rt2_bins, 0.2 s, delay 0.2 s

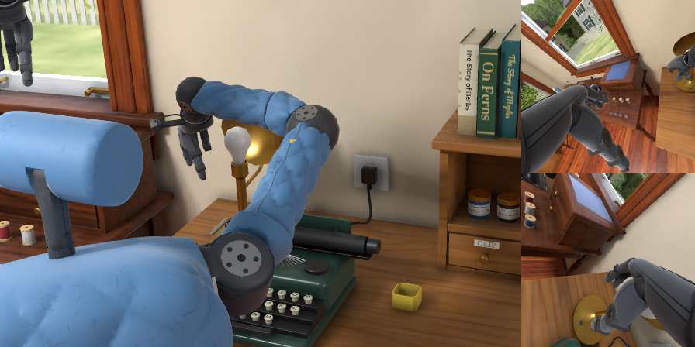R 690 -349 223, 1 -14 -99, 100 -9 2, 71, tips 16 3 124, 28 90 125, 6 91 125, -13 40 67. L 499 -13 534, 0 0 -100, -100 0 0, 96, tips 17 13 122, 29 -106 123, 6 -107 125, -18 -107 121. Camera -1012 70 911, 88 -29 -38, -34 -94 -6

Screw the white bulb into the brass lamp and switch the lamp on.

0 131 124 112 126 129 143 65 128 128 128 128 128 128 128 128 128 128 128 128 128 128 128 128 128 128 0 128 128 128 128 128 128 128 128 128 128 128 128
